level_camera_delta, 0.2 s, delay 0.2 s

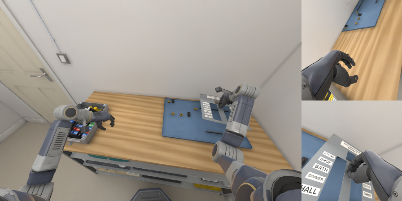R 476 494 474, 0 100 0, 44 0 90, 7, tips 14 40 124, 22 62 127, 3 62 125, -10 40 66, -22 39 59. L -263 536 340, 0 100 0, -75 0 -66, 29, tips 15 -25 125, 24 -69 126, 6 -69 125, -10 -41 66, -21 -39 59. Base. Head -3 43. Camera 673, 0 68 73, 100 0 0

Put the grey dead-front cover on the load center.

R415497484500551500493t504527487i498484496m501488494r500500500l500500500 L499500500500500500501t500501500i500500500m500500500l500500500 B500500500
